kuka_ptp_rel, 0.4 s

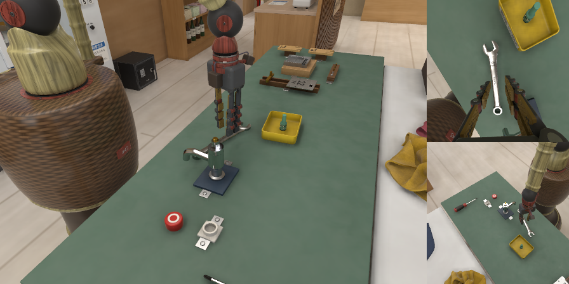R joints -16 11 42 102 0 25 133, 475 126 880, 0 0 -100, 89 -45 0, 36. Torso joints 260. Camera 695 -522 1302, -31 76 -58, 94 35 -4

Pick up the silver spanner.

PTP_REL {A1 -0.25, A2 2.20, A3 1.56, A4 -0.78, A5 -0.20, A6 -2.83, A7 -1.82}
